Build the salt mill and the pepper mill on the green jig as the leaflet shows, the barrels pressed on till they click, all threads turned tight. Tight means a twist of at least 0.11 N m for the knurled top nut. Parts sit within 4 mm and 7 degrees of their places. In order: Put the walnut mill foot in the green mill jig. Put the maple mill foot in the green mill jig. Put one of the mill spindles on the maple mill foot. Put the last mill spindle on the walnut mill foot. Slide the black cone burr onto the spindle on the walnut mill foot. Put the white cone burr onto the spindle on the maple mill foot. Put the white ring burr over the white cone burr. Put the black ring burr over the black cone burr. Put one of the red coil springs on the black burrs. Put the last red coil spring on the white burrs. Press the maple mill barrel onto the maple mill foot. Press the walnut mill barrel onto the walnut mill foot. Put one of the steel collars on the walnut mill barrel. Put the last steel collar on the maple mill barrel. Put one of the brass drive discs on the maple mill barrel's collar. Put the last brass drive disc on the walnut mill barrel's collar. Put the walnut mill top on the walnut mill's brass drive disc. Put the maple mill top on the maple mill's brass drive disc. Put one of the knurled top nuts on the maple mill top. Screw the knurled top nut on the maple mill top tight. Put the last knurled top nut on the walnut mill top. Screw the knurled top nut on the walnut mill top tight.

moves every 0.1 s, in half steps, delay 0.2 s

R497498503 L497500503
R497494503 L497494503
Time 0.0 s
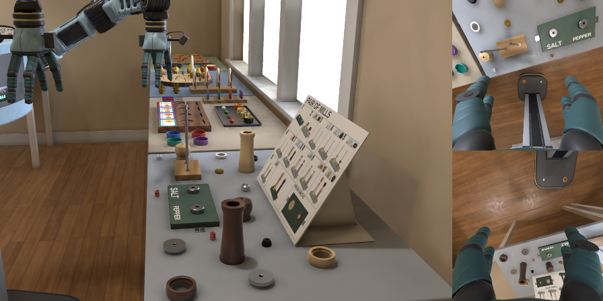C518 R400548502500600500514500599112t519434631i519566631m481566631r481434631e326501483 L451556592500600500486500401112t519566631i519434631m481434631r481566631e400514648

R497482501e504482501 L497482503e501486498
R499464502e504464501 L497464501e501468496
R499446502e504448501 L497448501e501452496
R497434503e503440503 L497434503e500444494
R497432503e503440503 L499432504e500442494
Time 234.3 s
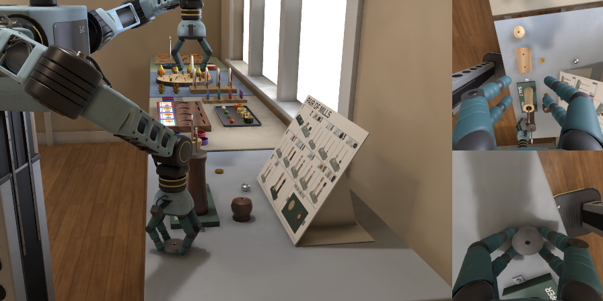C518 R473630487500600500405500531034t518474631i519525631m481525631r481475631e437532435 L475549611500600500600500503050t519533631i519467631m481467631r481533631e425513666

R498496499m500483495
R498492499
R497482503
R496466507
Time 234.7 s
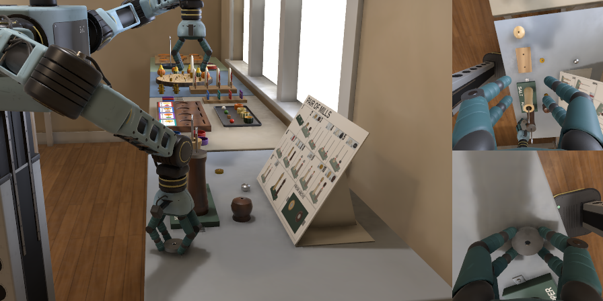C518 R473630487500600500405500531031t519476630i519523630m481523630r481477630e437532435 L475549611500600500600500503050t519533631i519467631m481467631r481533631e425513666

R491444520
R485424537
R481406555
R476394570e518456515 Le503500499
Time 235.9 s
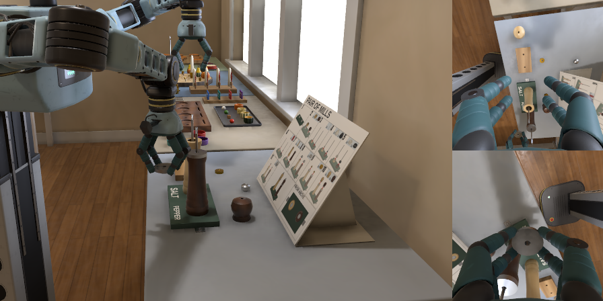C518 R465591512501600500405501531031t519476630i519523630m481523630r481477630e443515441 L475549611500600500600500503050t519533631i519467631m481467631r481533631e425513666

R507418602
R527434611
R544448619
R553458622
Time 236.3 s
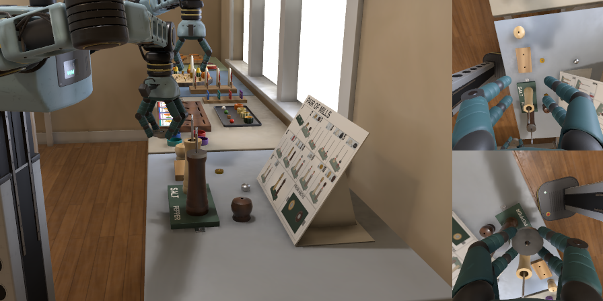C518 R463575526500600499405501531031t519476630i519523630m481523630r481477630e449508452 L474549611500600500600500503050t519533631i519467631m481467631r481533631e425513666

R556464621
R552472613
R543486595
R532504568
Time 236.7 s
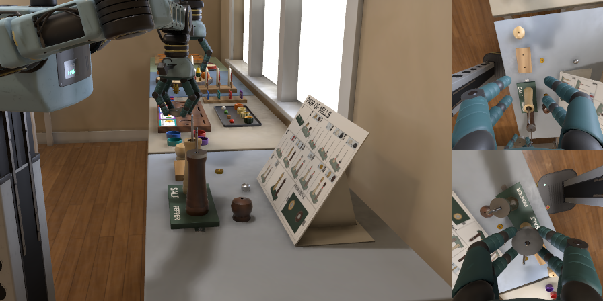C518 R471567546499600499405500531031t519476630i519523630m481523630r481477630e455505472 L475549611500600500600500503050t519533631i519467631m481467631r481533631e425513666

R520516541
R511520518
R504516506
hold
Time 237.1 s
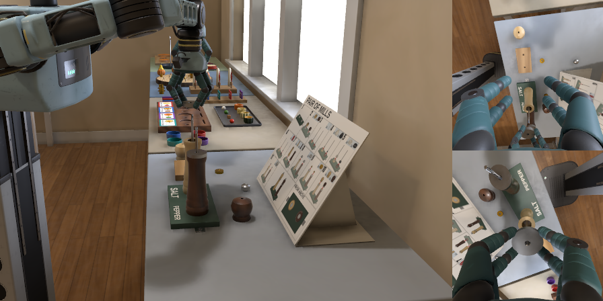C518 R478567560499600499405500531031t519476630i519523630m481523630r481477630e457507486 L475549611500600500600500503050t519533631i519467631m481467631r481533631e425513666

hold
hold
hold
hold
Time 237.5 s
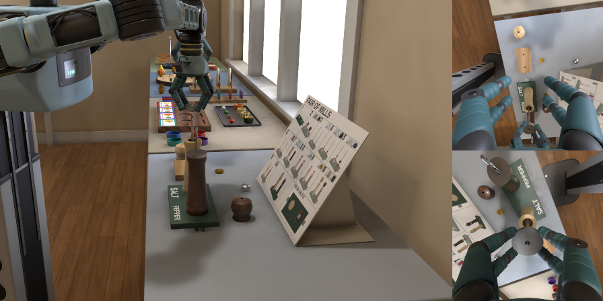C518 R478568560500600500405500531031t519476630i519523630m481523630r481477630e457508486 L475549611500600500600500503050t519533631i519467631m481467631r481533631e425513666

hold
hold
R497498497
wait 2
R497502497t500512496i501480493m501480493r501520493
R497506497t500513496i501479493m501479493r501520493
R497510497i501479492m501479492r501520493
R497512497i501479492m501479492r501520493
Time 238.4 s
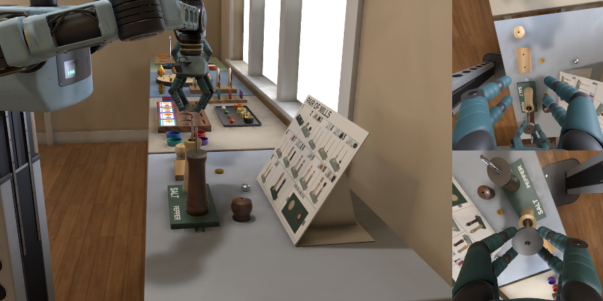C518 R478569560500600500405500531030t519477630i519523630m481523630r481477630e457508486 L475549611500600500600500503050t519533631i519467631m481467631r481533631e425513666

R497512497i501479492m501479492r501521492
R497512497i501479492m501479492r501521492
R497512497
R497512497
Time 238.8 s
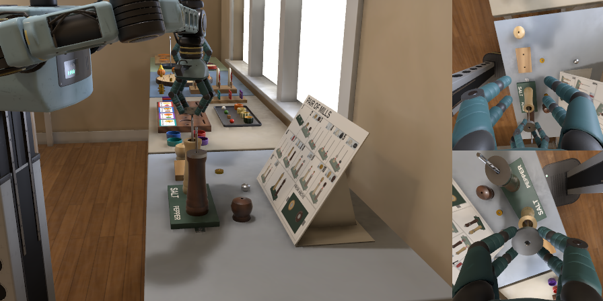C518 R478571560500600500405500531030t519477630i519523630m481523630r481477630e458509486 L475549611500600500600500503050t519533631i519467631m481467631r481533631e425513666

R497510497
Ri501479492m501479492r501521492
Ri501479492m501479492r501521492
Ri501479492m501479492r501521492
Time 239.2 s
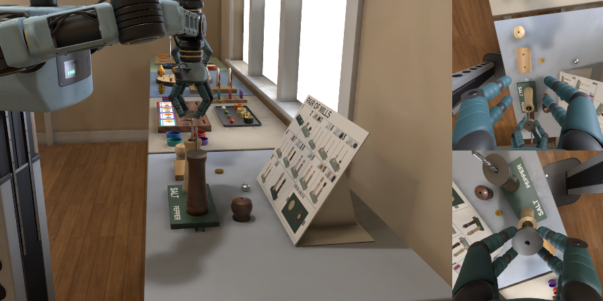C518 R478573560500600500405500531030t519477630i519523630m481523630r481477630e458509486 L475549611500600500600500503050t519533631i519467631m481467631r481533631e425513666

R498498499i501479492m501479492r501521492
Ri501479492m501479492r501521492
R498500499i501479492m501479492r501521492
R498512499i501479492m501479492r501521492
R497530497i501479492m501479492r501521492
R497554497i502479492m502479492r502521492
R496574499i502479492m502479492r502521492
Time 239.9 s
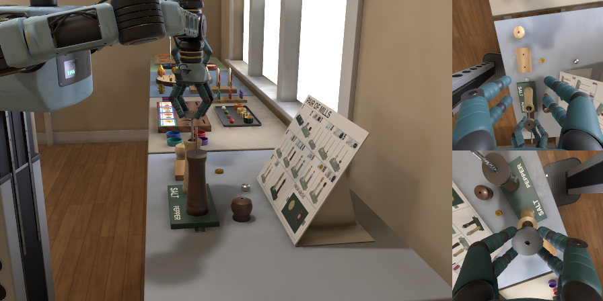C518 R478573560500600500405500531030t519477630i519523630m481523630r481477630e458510486 L475549611500600500600500503050t519533631i519467631m481467631r481533631e425513666

R498574499i502479492m502479492r502521492e504526512
R498564499i502479492m502479492r502521492e503524510
R499544497i502479492m502479492r502521492
R497528497i502479492m502479492r502521492
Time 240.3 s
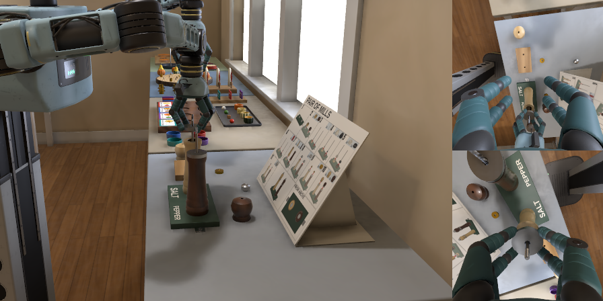C518 R478584560500600500405500531030t519477630i519523630m481523630r481477630e459514487 L475549611500600500600500503050t519533631i519467631m481467631r481533631e425513666

Ri502479492m502479492r502521492
Ri502479492m502479492r502521492
Rt499513496i502479492m502479492r502521492
Ri502479492m502479492r502521492
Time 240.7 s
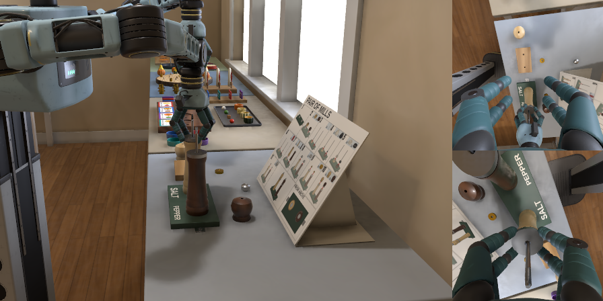C518 R478590560500600500405500531030t519477630i519523630m481523630r481477630e459516488 L475549611500600500600500503050t519533631i519467631m481467631r481533631e425513666

Ri502479492m502479492r502521492
Ri502479492m502479492r502521492
Rt500506498i501489497m501489497r501511497
Rt501500500i500501500m500499500r500499500
Rt500498500i500502500m500502500r500498500
Rt500496500i500504500m500504500r500496500
Rt499494500i500506500m500507500r500494500
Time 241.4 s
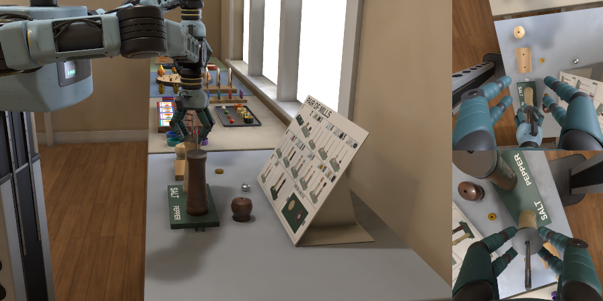C518 R478590560500600500405500531031t519476630i519524630m481523630r481476630e459516488 L475549611500600500600500503050t519533631i519467631m481467631r481533631e425513666

Rt499493500i500507500m500508500r500493500
Rt499496501m500505501r500495501
Ri500503501
R498494499
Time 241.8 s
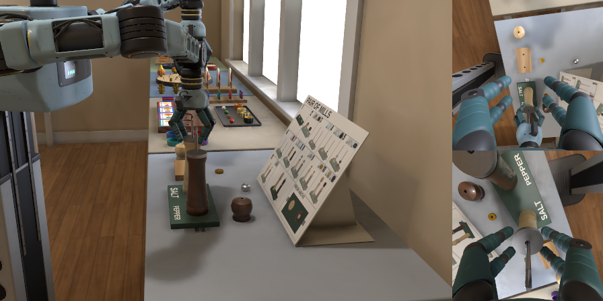C518 R478590560500600500405500531043t519470630i519529630m481530630r481471630e459516488 L475549611500600500600500503050t519533631i519467631m481467631r481533631e425513666

R496486499
R496470499
R496454499
R498440499
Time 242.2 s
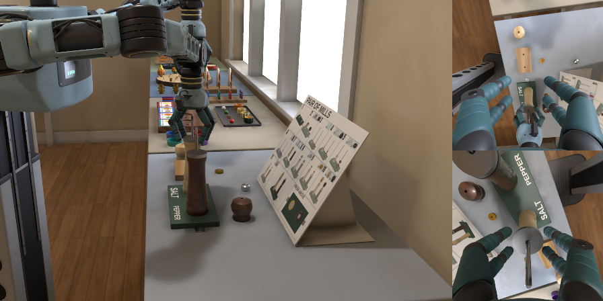C518 R478589560500600500405500531048t518468631i519532631m481532631r481468631e459516488 L475549611500600500600500503050t519533631i519467631m481467631r481533631e425513666

R499432497
R499428497
R499428497
R498434499
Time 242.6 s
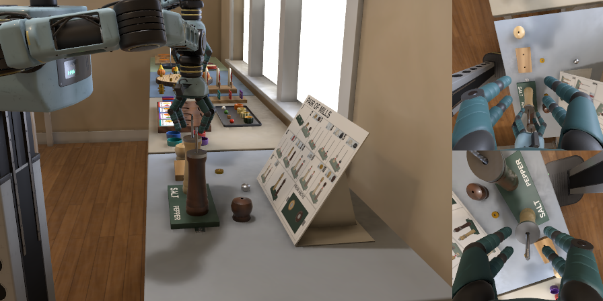C518 R478579560500600500405500531048t518468631i519533631m481532631r481468631e458511486 L475549611500600500600500503050t519533631i519467631m481467631r481533631e425513666

R497448497
R496464499
hold
hold
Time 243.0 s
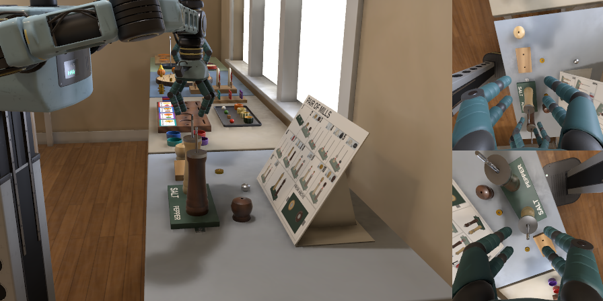C518 R478570560500600500405500531048t518468631i519533631m481532631r481468631e457508486 L475549611500600500600500503050t519533631i519467631m481467631r481533631e425513666

hold
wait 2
Lt500505501i500495501m500496501r500505501
Lt500516502i500484502m500485502r500515502
Lt500526501i500474501m500474501r500526501
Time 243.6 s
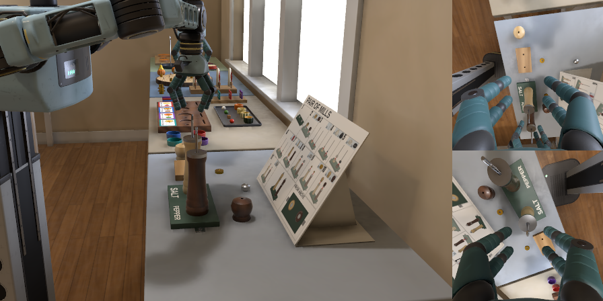C518 R478568560500600500405500531048t518468631i519533631m481532631r481468631e457507486 L475549611500600500600500503050t519533631i519467631m481467631r481533631e425513666

Lt500526499i500472499m500472499r500527499
Lt500518498m500480498r500520498
hold
hold
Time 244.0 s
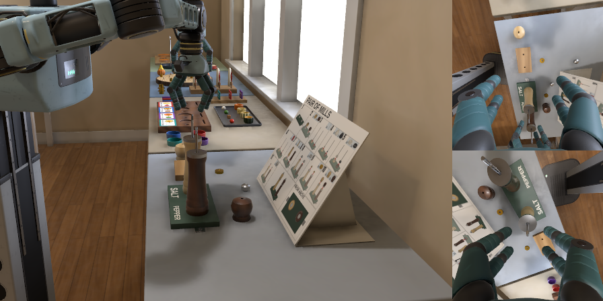C518 R478568560500600500405500531048t518468631i519533631m481532631r481468631e457507486 L475549611500600500600500503096t519557633i519445633m481445633r481555633e425513666

hold
L501508498500498500500t500494500i500505500m500505500r500494500
L505520498500494500500t500488500i500511500m500511500r500488500
L515548494500486500500t500489500m500511500
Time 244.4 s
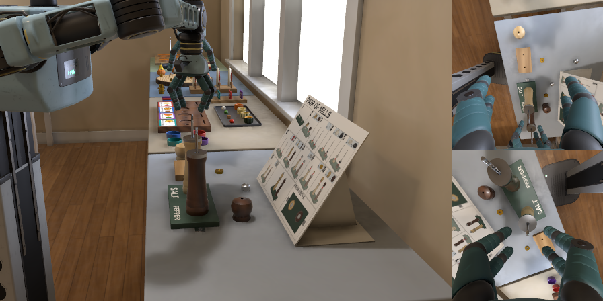C518 R478568560500600500405500531048t518468631i519533631m481532631r481468631e457507486 L475549611500600500600500503112t519566631i519435632m481435631r481566631e425513666

L524576491500478500500t500489499i500510499m500510499r500490499
L533604490500470500500t500489499i500510499m500510499r500490499
L539622490500464500500t500489495i500510499m500511498r500490499
L542632489501462498500t500487487i500511492m500512491r500489492e534506486
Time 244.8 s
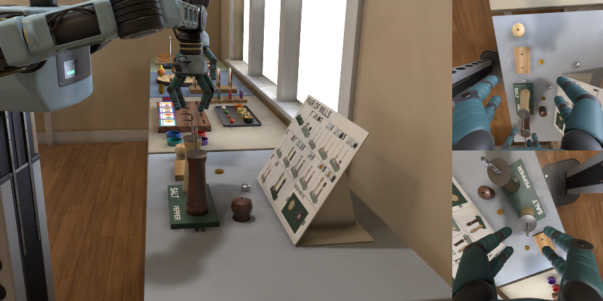C518 R478568560500600500405500531048t518468631i519533631m481532631r481468631e457507486 L478558611500600500599500512088t519551631i519447631m481447631r481553631e426514666

L542634489501462498500t500483483i500513487m500515486r500487487
L542636487501462498500t500486486i500516483m500516484r500484483
L542636489501460498500t500491491i500514486m500513487r500487486
L544636490499460497500t500497496i500510490m500508491r500491490
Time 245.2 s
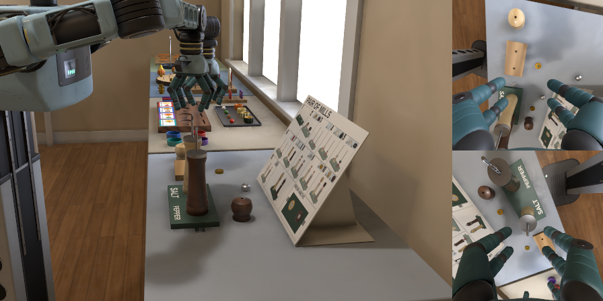C518 R478568560500600500405500531048t518468631i519533631m481532631r481468631e457506486 L485579609499600500595501532054t519532617i519462623m481464622r481538623e432515664

L544636490499460496500t500499498i500504496m500503496r500496496
L542636489499462496500i500502497m500501497r500498497
L540632488501464496500t500497498i500503499m500503499r500496499
L533618490501470498500t500499500i500499500m500500499r500499500
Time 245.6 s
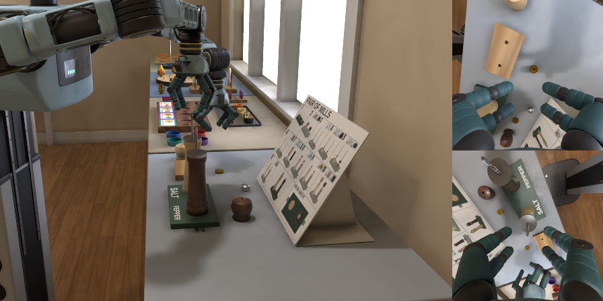C518 R478568560500600500405500531048t518468631i519533631m481532631r481468631e457506486 L493604607499600500584501554036t519526611i519474611m481474611r481527611e444519657

L524602491499478497500i500500499r500500499
L515572494499486497500t500501501
L508546496t500501500
L501522498
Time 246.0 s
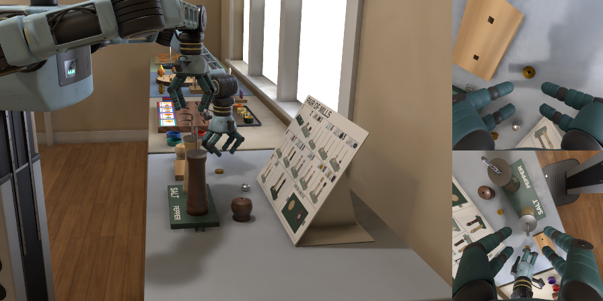C518 R478568560500600500405500531048t518468631i519533631m481532631r481468631e457506486 L498621606499600500576501565035t519525610i519474611m481474610r481525610e450525652

L498510499501498498500
hold
hold
L499498497
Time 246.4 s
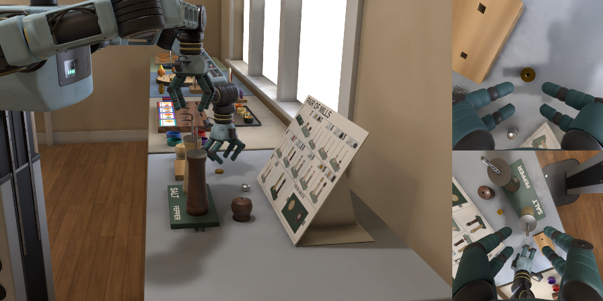C518 R478568560500600500405500531048t518468631i519533631m481532631r481468631e457506486 L498625606500600500574500567035t519526610i519474610m481474610r481526610e452527650

hold
hold
hold
L499496497
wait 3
L498504499
L498512499
L498522499
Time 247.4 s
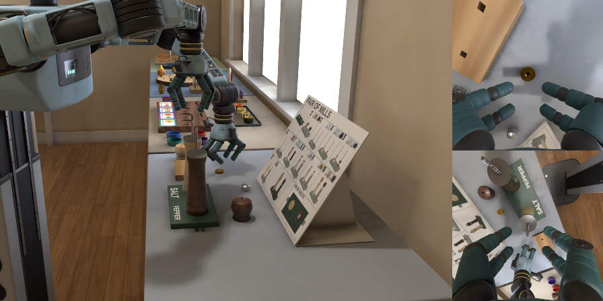C518 R478568560500600500405500531048t518468631i519533631m481532631r481468631e457506486 L499625606500600500574500567035t519526610i519474610m481474610r481526610e452527650

L498532499
L498538499
L496538499
L497532497
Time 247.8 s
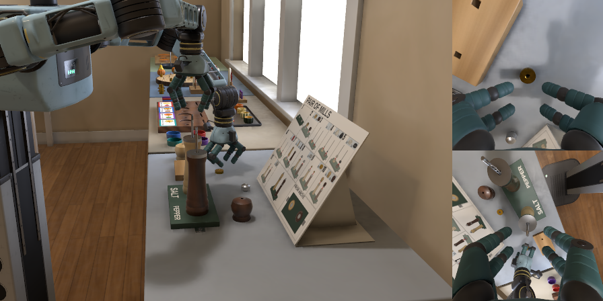C518 R478568560500600500405500531048t518468631i519533631m481532631r481468631e457506486 L499628606500600500574500567035t519526610i519474610m481474610r481526610e453529649

L496524499
L498514499
hold
hold
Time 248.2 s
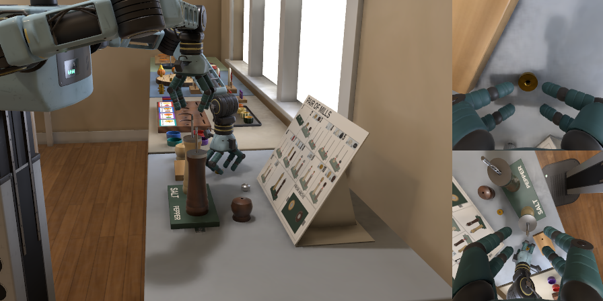C518 R478568560500600500405500531048t518468631i519533631m481532631r481468631e457506486 L499634606500600500574500567035t519526610i519474610m481474610r481526610e454531647

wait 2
Lt500496499i500504499m500504499r500496499
hold
Li500504499r500496499
Lt500495500i500505500m500506500r500495500
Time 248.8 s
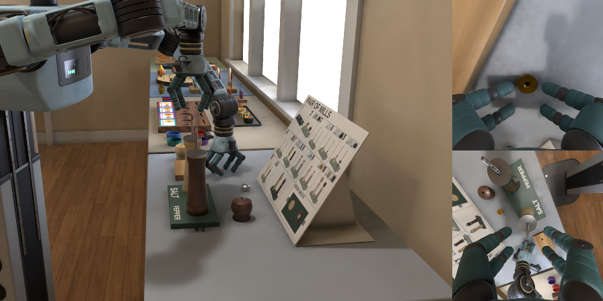C518 R478568560500600500405500531048t518468631i519533631m481532631r481468631e457506486 L499635606500600500574500567034t519525610i519475610m481475610r481525610e454532647

Lt500495500i500505500m500505500r500495500
Lt500495500i500505500m500505500r500495500
Lt500495500i500505500m500505500r500495500
Lt500495500i500505500m500505500r500495500
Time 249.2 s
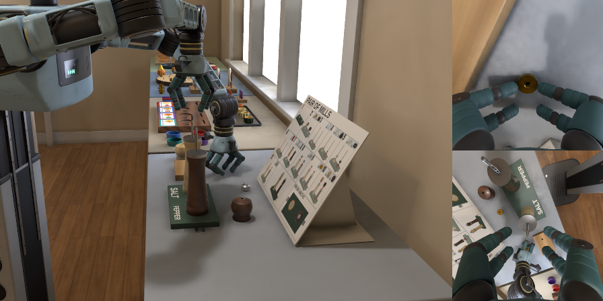C518 R478568560500600500405500531048t518468631i519533631m481532631r481468631e457506486 L499635606500600500574500567022t519519609i519481609m481480610r481519609e454532647

Lt500495500i500503500m500505500r500495500
Lt500500499i500500499m500505499r500495500
Lt500498498i500504497m500502498r500499499
Lt500496496i500508495m500504496r500496497
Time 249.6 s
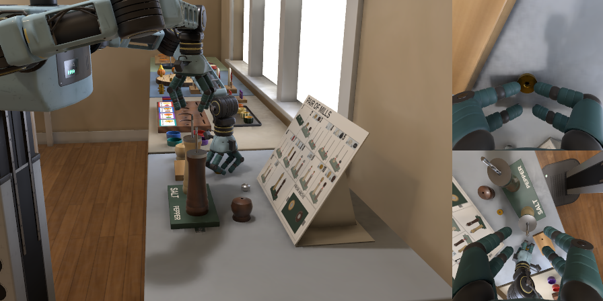C518 R478568560500600500405500531048t518468631i519533631m481532631r481468631e457506486 L499634606500600500574500567016t519515610i519483610m481486609r481514609e454532647

Lt500493495i500511493m500507494r500494494
Lr500494495
R496498492 Lt500492495i500512493
R495496484 L497494497m500502499r500498499
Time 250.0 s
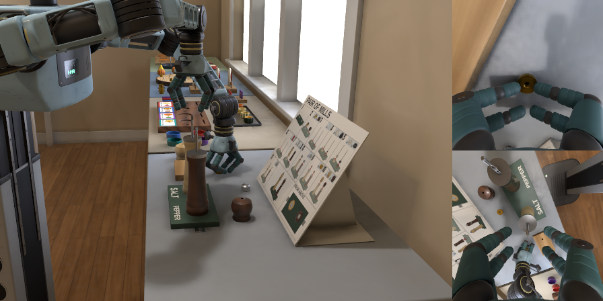C518 R478568560500600500405500531048t518468631i519533631m481532631r481468631e457506486 L499635606500600500574500567016t519515609i519483609m481491606r481509606e454532647

R488490462 L497482497m500501500
R480484434 L496466494
R471478405 L494444485
R466474383 L490420473
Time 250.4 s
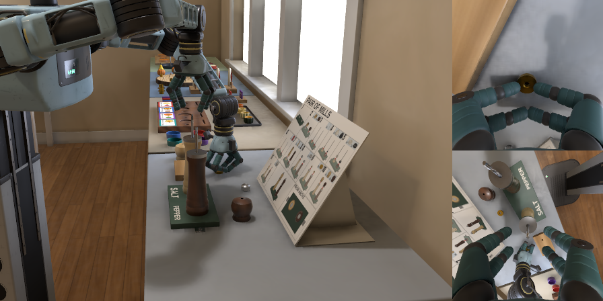C518 R478567558500600500405500531048t518468631i519533631m481532631r481468631e457506484 L499634606500600500574500567016t519515609i519483610m481494604r481507604e454532647

R463472369 L486402461
R460470364 L480388453
R459472361 L478382446e494452506
R457474360 L477378444e497450501
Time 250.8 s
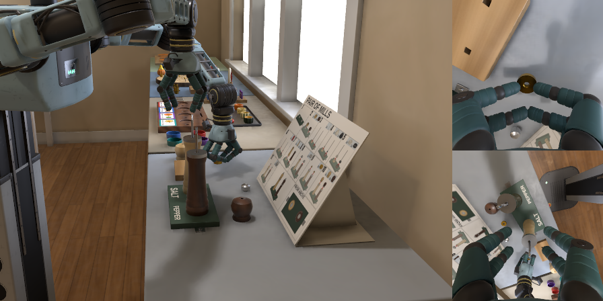C518 R473564541501600501405501531048t518468631i519533631m481532631r481468631e454503467 L498623603500600500574500567016t519515609i519483610m481493604r481507604e452527650

R457476360 L477376444e502454494
R458478359 L477376444e503454492
R459478361 L478376442e507456486
R459478361 L478376442t500493496i500513491e508452482
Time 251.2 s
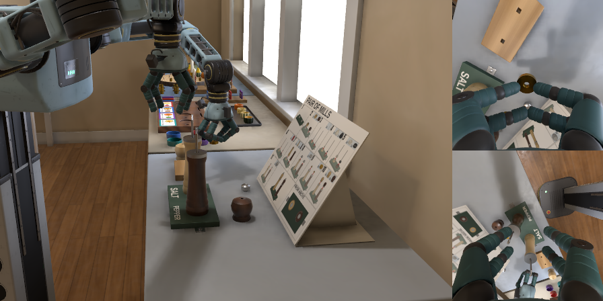C518 R467559519501600501405500531048t518468631i519532631m481532631r481468631e443503446 L494604594501600500574500567016t519515609i519483610m481493604r481507604e451519651

R459478361 L475384437
R459480361 L470396426
R457480360 L467414412
R457480360 L461430398
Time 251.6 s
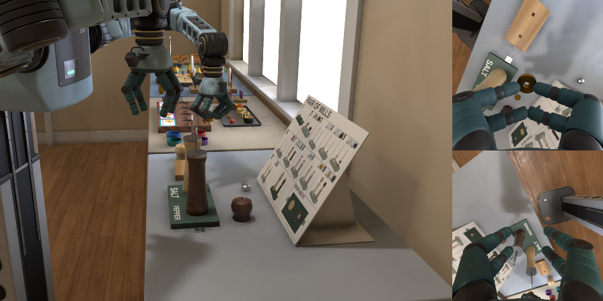C518 R461555494501600501405500531048t518468631i519532631m481532631r481468631e420509425 L491582583501600500574500567016t519515609i519483610m481493604r481507604e453510647

R460480359 L459448393
R460480359 L459462393
R459480366 L465482412e530476430
R460480376 L475502437e523488446
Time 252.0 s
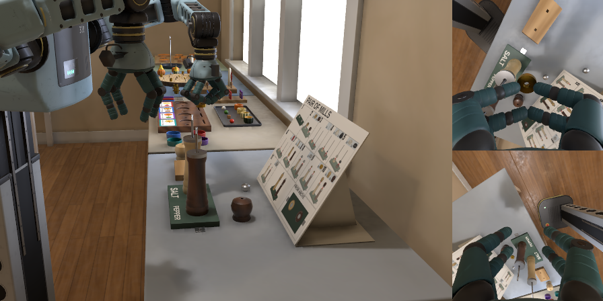C518 R455553474501600501405500531048t518468631i519532631m481532631r481468631e404515418 L486571569500600501574499567016t519515609i519483610m481493604r481507604e457506639

R467484398 L483514463
R476488428 L491518484
R485492457 L497514497
L499508502498500499500
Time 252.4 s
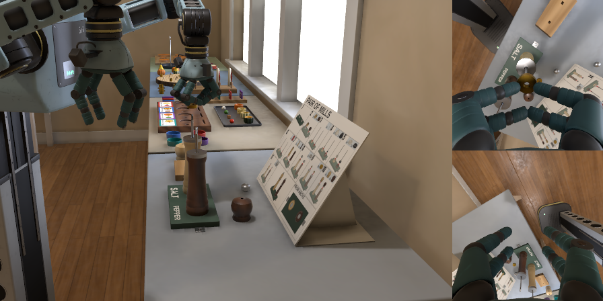C518 R450550453501600501405500531048t518468631i519532631m481532631r481468631e388522416 L481570557500600501574500567016t519515609i519483610m481493604r481507604e462503630

hold
L497500501
hold
hold
